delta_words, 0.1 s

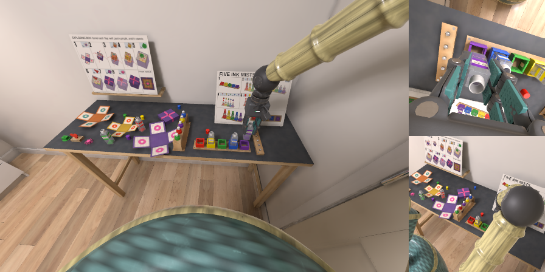R 207 433 458, 0 100 1, -100 -1 9, 29. Camera 573, 0 73 69, 100 0 0

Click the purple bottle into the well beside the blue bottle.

R right 1 down 23 near 2 ccw 1 close 29
